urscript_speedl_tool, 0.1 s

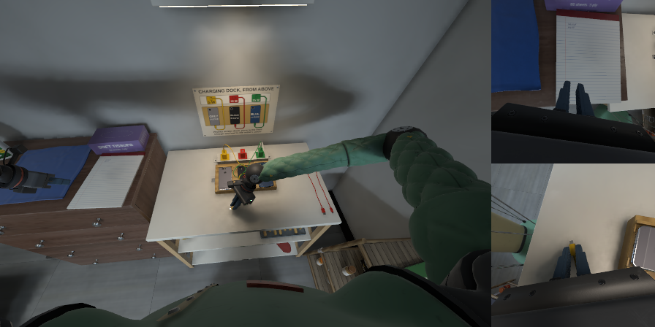R -51 774 383, -46 84 -28, -52 0 86, 11. L -664 543 363, 8 88 47, 99 -1 -16, 13. Base. Head -6 50. Camera 1611, 0 77 64, 100 0 0

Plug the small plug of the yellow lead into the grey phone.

speedl(in_tool([-0.011, -0.002, 0.035, -0.04, 0.06, 0.12]), a=5) # right
rq_move(255) # right
speedl(in_tool([0.000, 0.000, 0.000, 0.00, 0.00, 0.00]), a=5) # left
rq_move(226) # left
set_base([0.000, 0.000, 0.00])
set_head([0.00, 0.00])
